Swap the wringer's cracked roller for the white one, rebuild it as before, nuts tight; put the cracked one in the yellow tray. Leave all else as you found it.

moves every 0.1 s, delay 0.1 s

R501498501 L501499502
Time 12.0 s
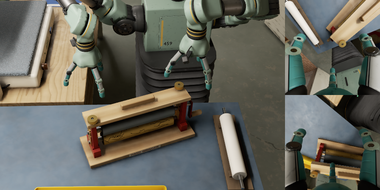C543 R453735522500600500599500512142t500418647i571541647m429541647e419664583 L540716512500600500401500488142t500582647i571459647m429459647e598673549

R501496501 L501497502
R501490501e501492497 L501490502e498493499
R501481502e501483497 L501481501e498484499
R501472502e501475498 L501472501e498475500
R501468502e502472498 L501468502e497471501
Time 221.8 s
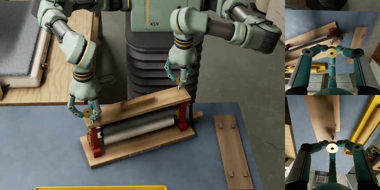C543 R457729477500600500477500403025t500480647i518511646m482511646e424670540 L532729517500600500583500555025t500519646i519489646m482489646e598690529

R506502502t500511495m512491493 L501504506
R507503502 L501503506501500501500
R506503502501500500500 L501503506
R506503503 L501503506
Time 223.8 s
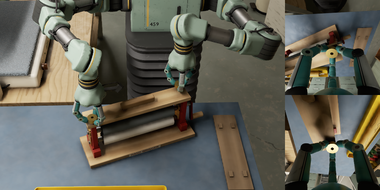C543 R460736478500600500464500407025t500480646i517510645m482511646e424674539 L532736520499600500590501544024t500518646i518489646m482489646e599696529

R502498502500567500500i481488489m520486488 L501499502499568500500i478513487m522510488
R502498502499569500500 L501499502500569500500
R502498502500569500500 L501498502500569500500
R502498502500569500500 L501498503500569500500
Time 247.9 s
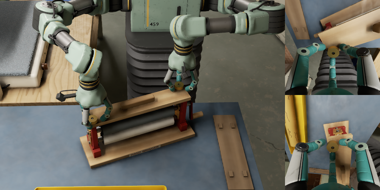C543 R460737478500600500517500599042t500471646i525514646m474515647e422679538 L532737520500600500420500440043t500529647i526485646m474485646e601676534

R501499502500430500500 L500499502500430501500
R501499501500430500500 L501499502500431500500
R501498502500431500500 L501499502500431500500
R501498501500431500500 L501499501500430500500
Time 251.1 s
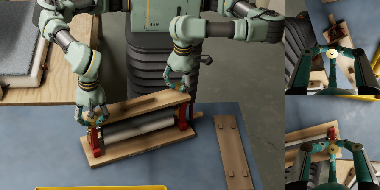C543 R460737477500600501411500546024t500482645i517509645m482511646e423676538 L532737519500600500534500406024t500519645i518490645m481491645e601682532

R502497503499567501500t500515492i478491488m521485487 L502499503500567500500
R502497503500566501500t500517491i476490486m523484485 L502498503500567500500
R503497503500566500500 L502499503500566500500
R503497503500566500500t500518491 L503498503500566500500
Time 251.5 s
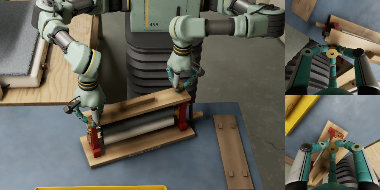C543 R459737477499600500470500595024t500481645i517509645m482511646e423677538 L531737519500600500457500410024t500519645i518490645m481491645e601678533

R503497503500567500500i475491486 L503498503500567500500t500482490m526511484
R504497502500565500500 L503498503500565500500
R504497502500556500500 L503498503500557500500i479514487m528509484
R504497502500546500500m521482485e503509495 L503498503500546500500i482517487m529505485
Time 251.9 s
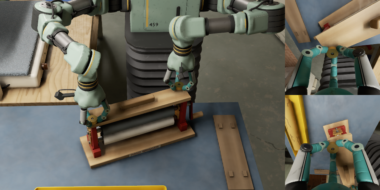C543 R459737477500600500546500589024t500481645i519507645m483512646e422679538 L531737520500600500406500466024t500519645i515487645m480496645e601675534

R503497502500539500500i472494485m519481486 L503498502499539500500i483520487m528501487e499500499
R503497502500535500500i471497485m518479486 L503498502499534500500i484523487m528497487
R503497502500528500500 L504498501500528500500t499482491i485524487m529496487
R504497502500520501500i470499485m517477485 L504498501500520500500t499482491i486526486m529495487
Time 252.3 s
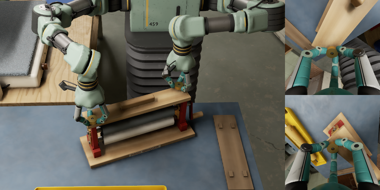C543 R459737477500600500581500559024t500481645i520505645m485514645e422681537 L531737520500600500401500512023t500519645i514484645m481499644e601674534

R502498502500494500500 L502499501500494500500t499482491i486527486m529493487
Ri470502485m516474485 Lt499482490i486529485
Lt499482491i487530485m529492487
hold
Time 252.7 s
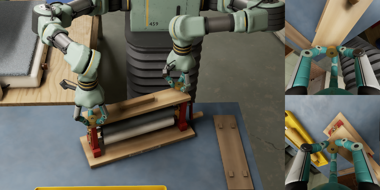C543 R459737478500600500580500560023t500481645i519505645m484513646e422682537 L531737520500600500401500511023t500519645i516486645m483497644e601674534

Ri471502486m517475485 Lt499482490i485529484m528492487
R501499501 L501499501
hold
Rt501518491i471502486m517474484 Lt499482490i484530483
Lt499482491
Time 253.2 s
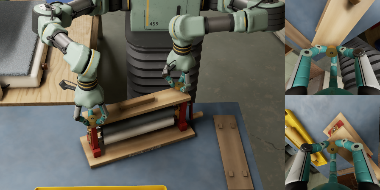C543 R459737478500600500579500561023t500481645i518506645m483513646e421682537 L531737521500600500400500509023t500519645i518487646m484495644e601674534

R501499501500500500500t501518491i470503486m517473484 L501499501500500500500
hold
hold
Rt501517491i471504486m517472484
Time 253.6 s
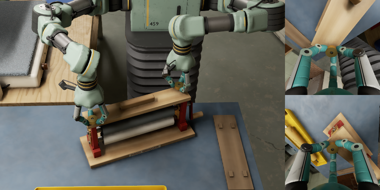C543 R459737478500600500579500561023t500482645i517507645m482513646e421682537 L531737521500600500400500508023t500519645i520488646m484495644e600674534

Rt501514493i476502489m515477487 Lt499486493i483523487m522497490
Rt500506498i490501497m507492497 Lt500494497i493508496m509498497
Rt500499500i501500500m500501500 Lt500501500i500499500m499500500
Rt500498500i502501500m498501500 Lt500502500i502499500m499499500
Rt500497500i502502500m497500500 Lt500503500i503500500m498498500
Rt500496500i502503500m496501500 Lt500504500i504499500m498497500
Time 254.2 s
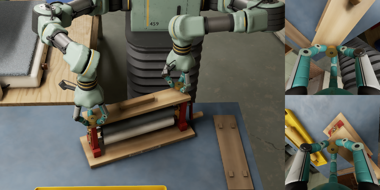C543 R459737478500600500579500561028t500480645i520507645m481515646e421682537 L531737520500600500400500509028t500521645i521486646m481495645e600674534

Rt500493500i505506500m493501500 Lt500507501i505498500m494492501
Rt500493501i506508501m492501501 Lt500507501i503498500m492491501
R501498502i504505501m494500500 Lt500505501i502499500m494493501
Rt500497501i502503501m498499500 Lm497497501
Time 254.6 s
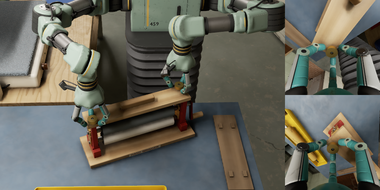C543 R459737478500600501579500561041t500472646i525513646m474516647e421682537 L531737520500600500400500509041t500528646i526485646m476487646e600674534

R501497502 L501498502
R502488501 L501491501
R503477502t500496500i503502500m498502500 L502481500t500505500i503498500m497498500
R507466512t500488500i511506500m490506500 L508470500t500513500i511494500m490494500
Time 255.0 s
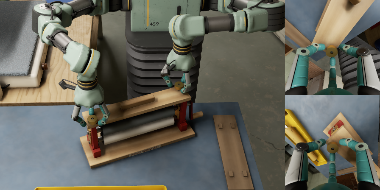C543 R459736478500600500579500561044t500471647i526515646m473515646e421681537 L531736520500600500400500509044t500529646i526485646m474485646e600673534

R511460525t500482500i516509500m485509500 L516464501t500518500i515492500m485491500
R516461541i513508500 L530464501
R520464551 L543468501
R523468558 L553472500500501500500
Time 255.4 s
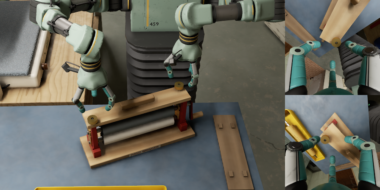C543 R463723486500600500579500561076t500454647i540523647m460523646e420674541 L537725520500600500400500509076t500546646i539477646m461478646e604667538

R524469559 L556474500
R523471557 L556475500
R521473553 L555475500
R517478545501501500500 L551476500
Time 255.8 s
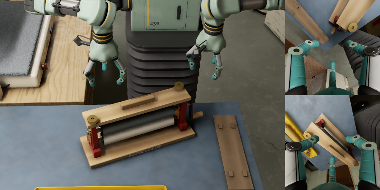C543 R470713506500600500579500561080t500452647i541524646m459524646e415668547 L556716520499600500401499510079t500548646i541476646m459476646e619662548

R513482534 L546478500
R507490521 L537482500
R503494510 L528487500
L516492500
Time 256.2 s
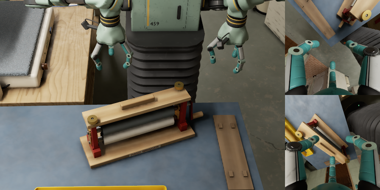C543 R474708516500600500580500560080t500452647i541524646m458524646e414665550 L572709520499600500401499510079t500548646i541476646m459476646e629660557

R500499501
hold
hold
hold
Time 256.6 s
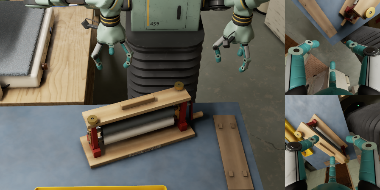C543 R474708517500600500580500560080t500452647i541524646m458524646e415665550 L574708519500600500401500510079t500548646i541476646m459476646e631660560

hold
hold
R500499501
R499499501 L499499501
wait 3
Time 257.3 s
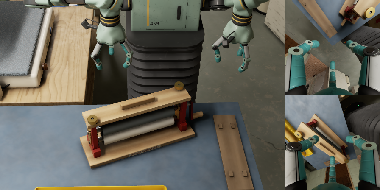C543 R474708517500600501580500560080t500452647i541524646m458524646e414665550 L574708519500600500401500510079t500548646i541476646m459476646e631659560

R500499501
hold
hold
hold
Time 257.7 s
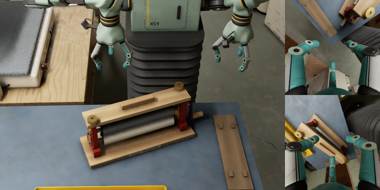C543 R474708516500600500580500560080t500452647i541524646m458524646e414665550 L574708519500600500401500510079t500548646i541476646m459476646e631659560

hold
hold
hold
hold
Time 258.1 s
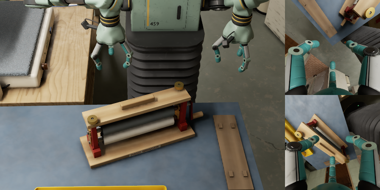C543 R474708516500600500580500560080t500452647i541524646m458524646e414665550 L574708519500600500401500510079t500548646i541476646m459476646e631659560

done
